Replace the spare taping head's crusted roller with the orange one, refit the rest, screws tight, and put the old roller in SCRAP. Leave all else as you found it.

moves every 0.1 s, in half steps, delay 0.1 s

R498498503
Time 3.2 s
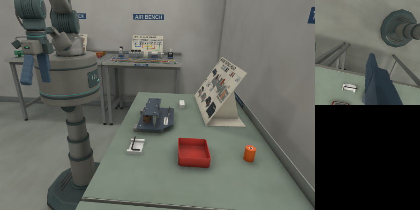C523 R392557444500600501513500599090e382418504

B500498500
B501492500
B503483500
B505474500
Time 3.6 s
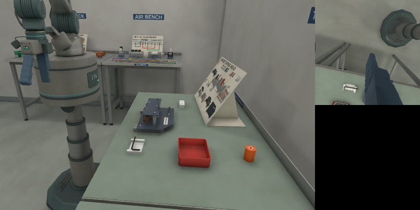C523 R391556443500600500513500599090e382419502

B506466500
B507459500
B508452499
B508446499
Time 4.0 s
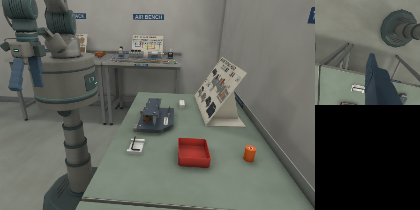C523 R392557426500600500513500599090e382419488

B509441500
B510438500
B511435499
B511433499
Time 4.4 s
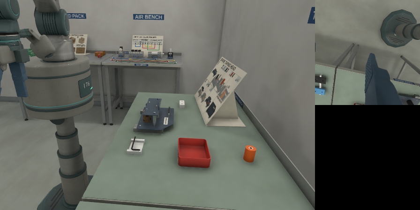C523 R393557400500600501513499599090e383419463

B511433500
B511434500
R498496503 B511436499
B510439499
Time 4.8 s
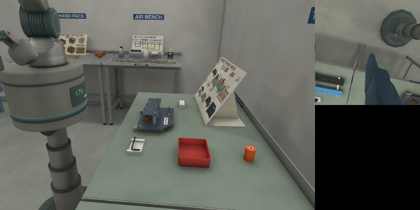C523 R394557371500600501513499599090e384418434

B509443500
B509448500
B508454500
B506461500
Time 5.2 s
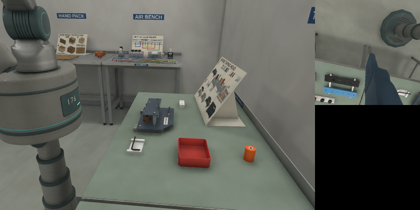C523 R395557347500600501513499599090e385418409

B505469500
B504477499
B502486500
hold
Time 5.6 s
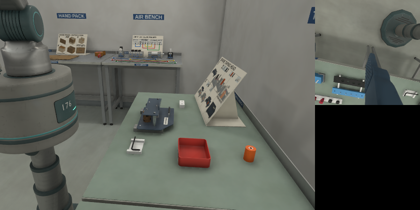C523 R395557335500600501513499599090e386418395

hold
hold
hold
hold
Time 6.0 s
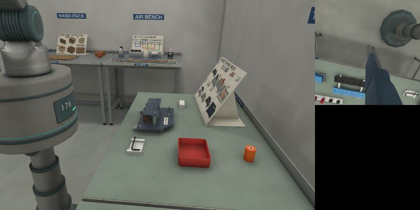C523 R395556335500600500513500599090e386418394

R515500522500500500460
R532500550500500500460
R550502574500500500460
R561504586500498500460
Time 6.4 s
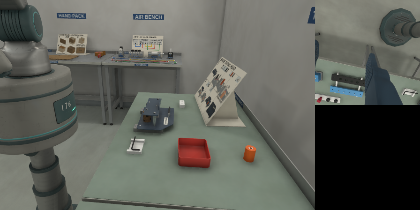C523 R400557341499600501513499599076e387417396

R568506593500498500460
R570506597501498498474
R569506598
R569506598
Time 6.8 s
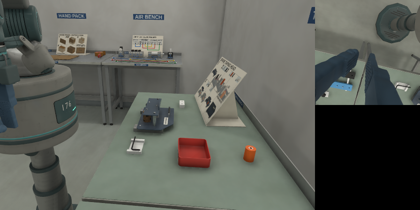C523 R415559361499600500512500599019e395414405

R571506600
R571506600
R571506600
R571506600502498497500
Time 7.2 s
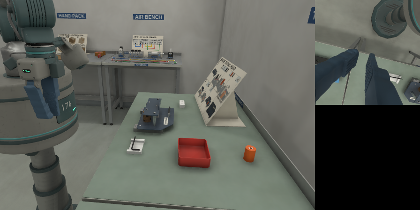C523 R430561381499600500512500599019e402412414

R571506600
R571506600
R572506598
R572506598501498498500
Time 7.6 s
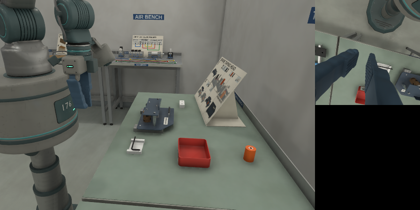C523 R446562402499600500511501599019e411412423

R571506600
R571506600
R571506600
R571506600504498498500
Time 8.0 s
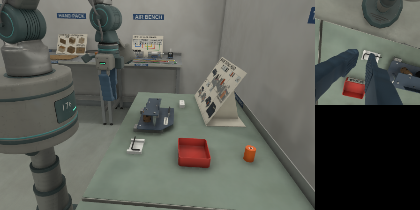C523 R461564422499600499511501599019e421414433

R572506598
R572508598
R572508598
R570506597
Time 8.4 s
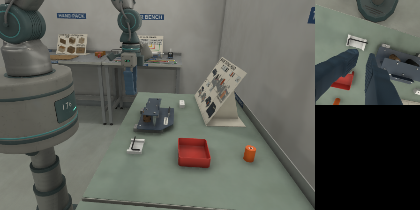C523 R476566443499600499510501600019e430418444

R566504592
R560504583502498497500
R546504564
R530502541
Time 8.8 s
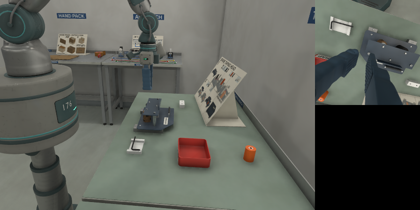C523 R490567461500600499509501600019e437423454

R516500520503500499500
hold
hold
hold
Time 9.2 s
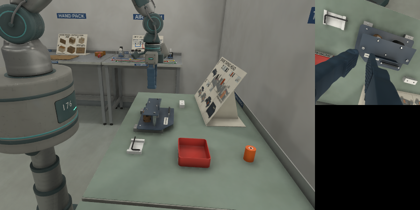C523 R493568466500600500509500600019e440425457

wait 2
R497496498
hold
R497496498
hold
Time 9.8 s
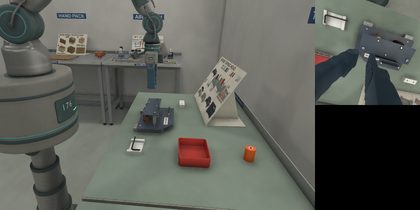C523 R493568465500600500509500600019e440425457

hold
R505518496
R511544495
R519568493
R522578493
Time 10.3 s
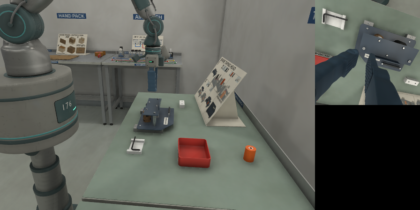C523 R494572465500600500509500600019e443428457

R516572494
R508560496
R502544497
R499534497
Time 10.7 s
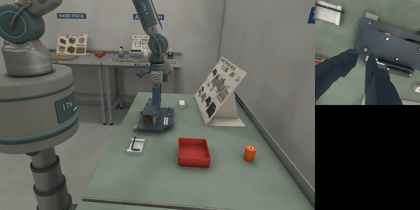C523 R499588464499600500509500600019e454439458

R498518499
R498504499
hold
hold
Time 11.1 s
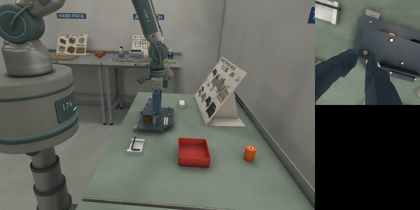C523 R499593464500600500509500600019e457443458

R498506499
R499514497
R497510491
R494502484
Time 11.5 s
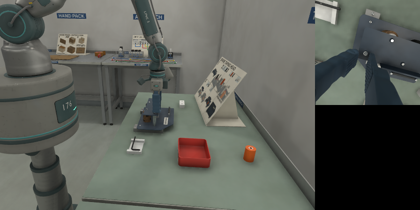C523 R499595464500600500509500600019e458444458

R482498488
R471498490
R459498492
R458498494
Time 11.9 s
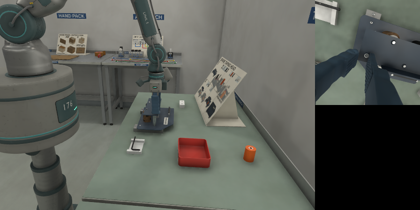C523 R497595463501600501509499600019e458443458

R467498500
R492498504
R528498502
R553498496
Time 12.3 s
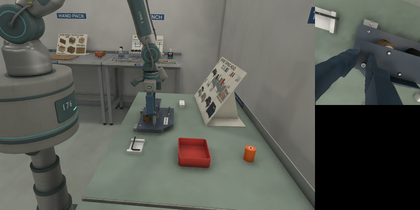C523 R493595464501600501509499600019e457442458

R537498488
R501498484
R476496489
R461496491
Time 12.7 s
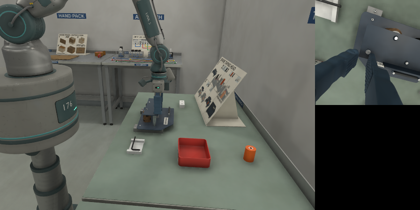C523 R500595463500600501509499600019e459445457

R451498491
R452498492
R469498499
R492498504
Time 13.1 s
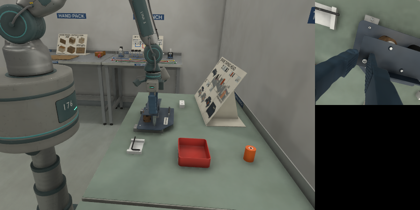C523 R494595464501600501509499600019e457442458

R528498502
R553498496
R537498488
R503498485
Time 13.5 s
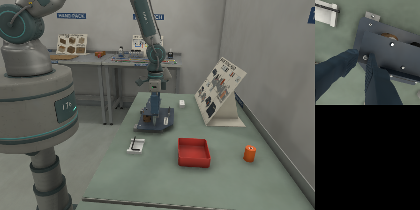C523 R499595463500600500509500600019e458445458

R474496488
R458498494
R445498497
R436498496
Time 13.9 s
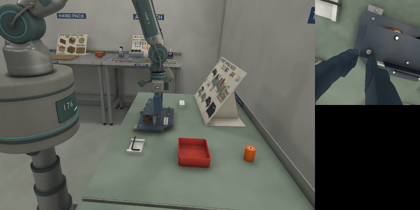C523 R500595463503600501509499600019e458444457

R464498500
R492498504
R531498501
R553500496
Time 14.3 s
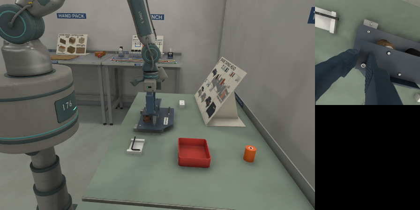C523 R493595464501600501509499600019e457442459

R537500488
R501498484
R476494489
R459496492
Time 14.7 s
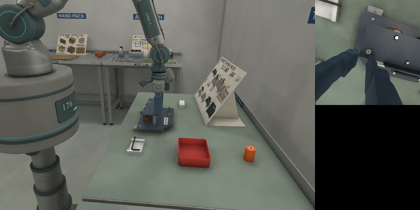C523 R501596463500600500509500600019e459445457

R444496494
R442496493
R468496498
R495498504
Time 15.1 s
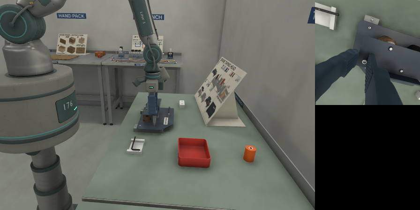C523 R494595464502600501509499600019e457442458

R531498501
R553498496
R535496490
R502494487
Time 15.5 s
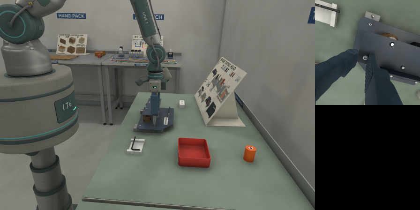C523 R499595463500600500509500600019e458445458

R476494489
R459496492
R448498495
R453500495
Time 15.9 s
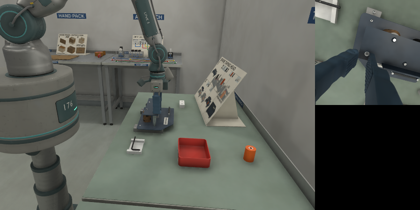C523 R498595463501600501509499600019e458443458

R471500500
R493500503
R528498502
R553494496
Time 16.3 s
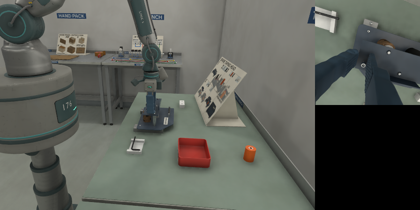C523 R493595464501600501509499600019e457443459

R535494490
R503496485
R475498491
R460500495
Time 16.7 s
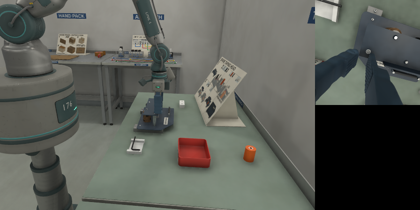C523 R501595463500600500509500600019e458444457

R447502496
R448504495
R471502500
R492502504
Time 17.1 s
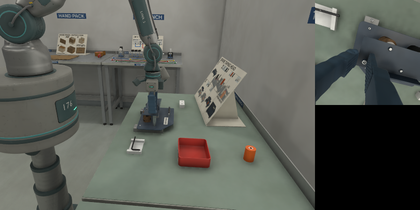C523 R493595464501600501509499600019e457442458

R501500506
hold
hold
hold
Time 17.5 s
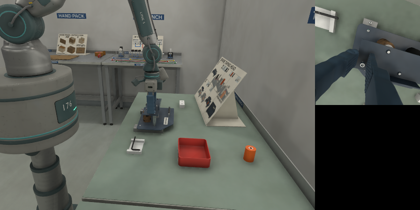C523 R493595464500600500509500600019e457443459

hold
hold
R499476504
R502456516
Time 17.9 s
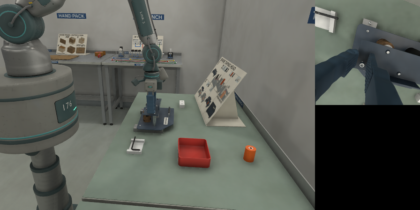C523 R493595464500600500509500600019e457443459

R509460552
R516480588
R525492607
R524496612
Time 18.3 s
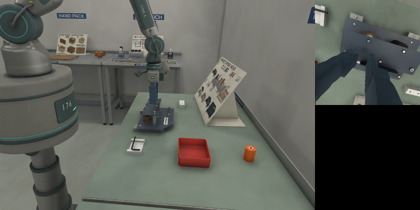C523 R496589478500600500509500600019e453439465

R524496609
R522498605
R518506586
R513518564
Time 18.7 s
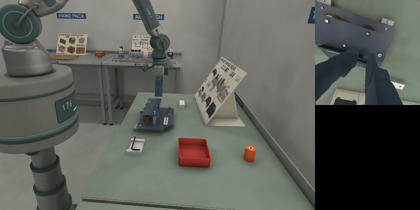C523 R501589501500600499509501600019e452444479

R507528533
R501530510
R498520499
hold
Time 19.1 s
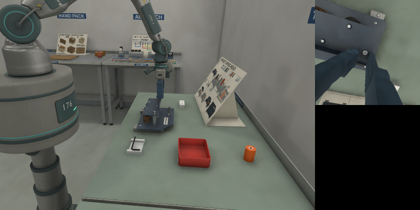C523 R503595508500600500509500600019e455451485

hold
hold
R495498489
R490500482
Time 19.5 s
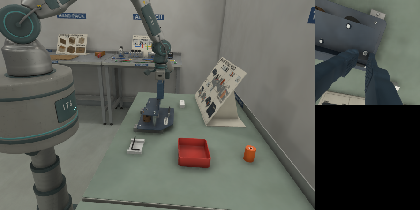C523 R503595508500600500509500600019e455451485

R481500485
R469500489
R459498492
R458498494
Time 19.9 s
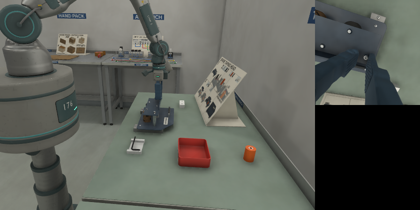C523 R500596507502600501509498600019e454450484

R472498498
R492500504
R528500502
R553498496
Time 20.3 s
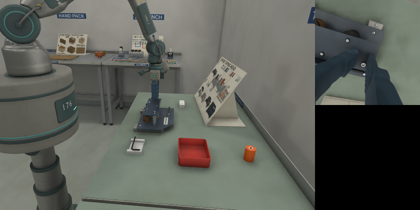C523 R497596508500600500509500600019e453449486

R537498488
R502498482
R474496488
R461496491
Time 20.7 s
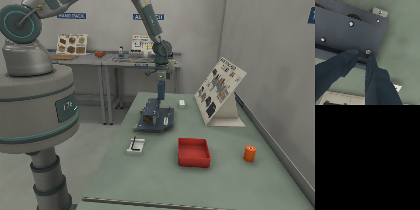C523 R504596507501600501509499600019e456451484

R448498492
R454498494
R472498498
R495500504
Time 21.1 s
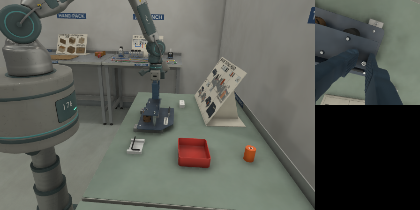C523 R497595507501600501509499600019e453448485

R531500501
R553500496
R537498488
R503496485
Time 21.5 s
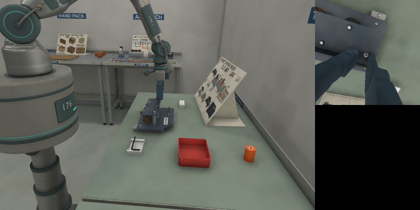C523 R504596507500600500509500600019e455451485

R474494488
R459496492
R445496492
R449496493
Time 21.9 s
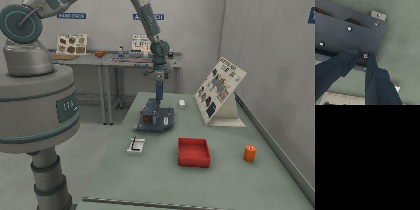C523 R501596507501600501509499600019e455450484

R472498498
R495498504
R531498501
R553498496
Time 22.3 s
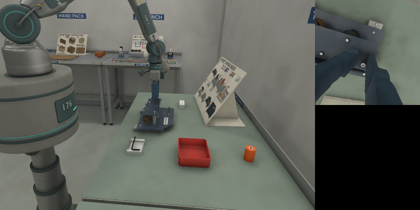C523 R497596508500600501509499600019e453449486

R537496488
R503492485
R475494491
R458498494
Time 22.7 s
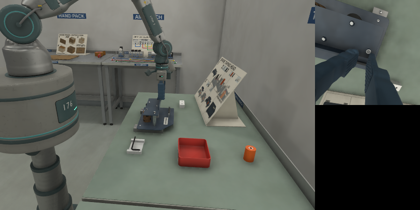C523 R504595506501600501509499600019e456451484

R447500494
R456500495
R474500500
R495500504
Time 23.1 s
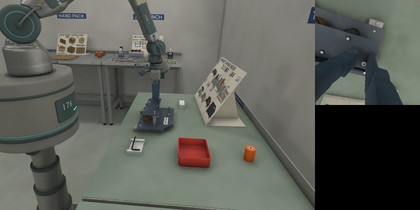C523 R497595507501600501509499600019e453448485

R528498502
R551494495
R537494488
R503496485
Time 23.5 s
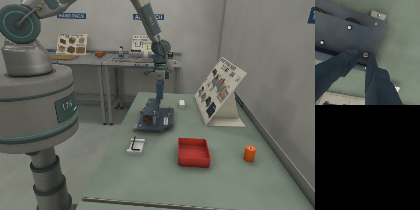C523 R504595507500600500509500600019e455451485

R475498491
R458500494
R447502494
R454500494
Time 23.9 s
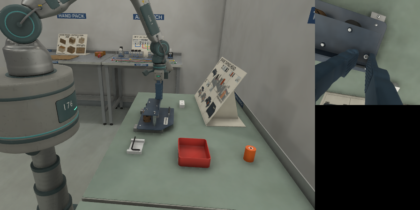C523 R500595507501600501509499600019e454450484

R472500498
R495500504
R531498501
R553494496
